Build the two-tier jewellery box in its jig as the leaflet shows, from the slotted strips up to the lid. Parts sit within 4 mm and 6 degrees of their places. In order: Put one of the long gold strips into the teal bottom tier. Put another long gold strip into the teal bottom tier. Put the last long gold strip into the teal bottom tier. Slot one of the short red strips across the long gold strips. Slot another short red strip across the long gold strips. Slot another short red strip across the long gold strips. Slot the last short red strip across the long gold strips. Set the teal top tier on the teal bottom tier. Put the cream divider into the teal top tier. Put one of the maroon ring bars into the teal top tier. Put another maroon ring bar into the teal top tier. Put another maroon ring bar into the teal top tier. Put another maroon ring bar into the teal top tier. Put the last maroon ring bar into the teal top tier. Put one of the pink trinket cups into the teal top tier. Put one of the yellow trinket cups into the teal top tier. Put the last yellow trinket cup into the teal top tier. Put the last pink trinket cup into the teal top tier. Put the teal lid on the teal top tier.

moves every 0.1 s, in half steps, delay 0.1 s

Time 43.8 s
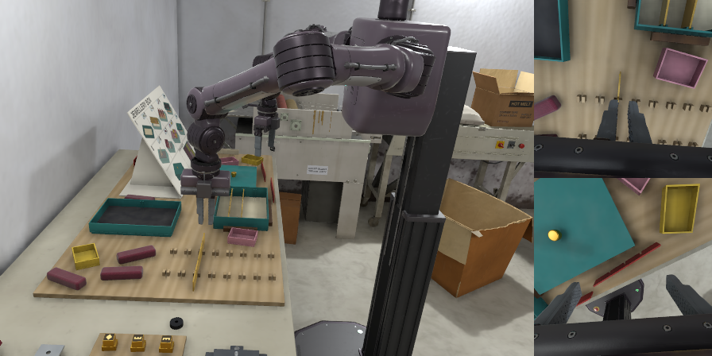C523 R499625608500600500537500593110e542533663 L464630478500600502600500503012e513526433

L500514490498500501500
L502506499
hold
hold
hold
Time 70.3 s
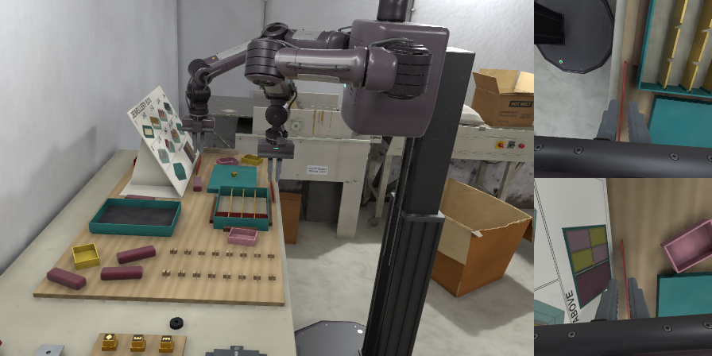C523 R439634619500600500600500504012e506532634 L507635564500600500400500495012e498534498

R503496495
hold
hold
L504528499
L504556499
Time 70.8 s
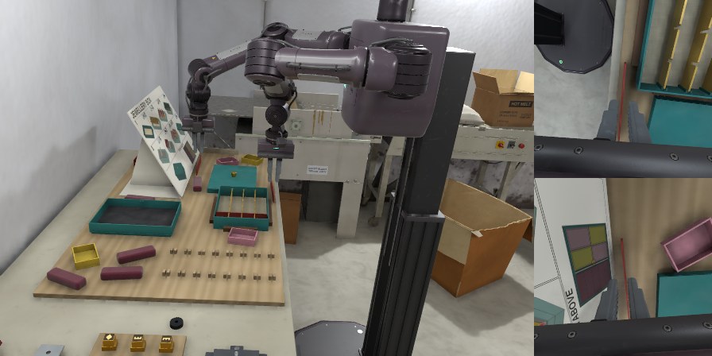C523 R440634619500600500600500504012e506532634 L507635564500600500400500494012e497534498

L503550500
L502532499501500502488
L503516497
L503506497
hold
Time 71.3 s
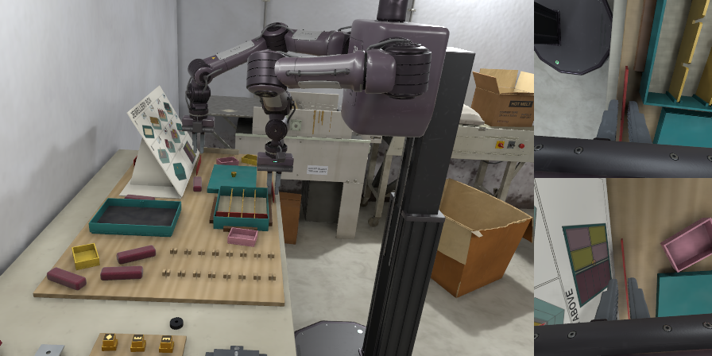C523 R439634619500600500600500504012e506532634 L507646564500600500400500494012e498541500

hold
hold
hold
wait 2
L503476497500502500500
L502454493500508500500
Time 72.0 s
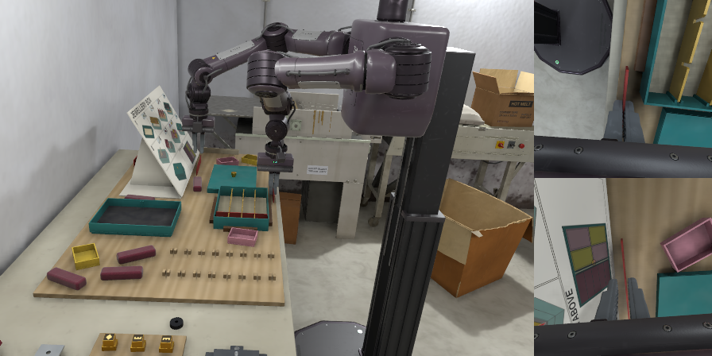C523 R440634619500600500600500504012e506532634 L507646564500600500400500494002e498541500

L505442475500526500500
L510438455500544500500
L507446437500558500500e492442450
L503458428500566500500e495442444
L496472426499568498500e498450442
